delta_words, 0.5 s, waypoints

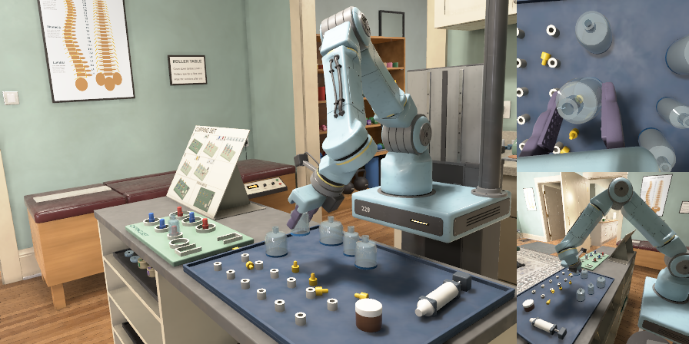R 87 265 856, -41 82 40, 71 1 71, 40. Base. Camera 373, -1 18 98, 100 6 0

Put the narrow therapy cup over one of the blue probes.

R left 139 up 17 away 116 tipaway 0 close 4 B500500500
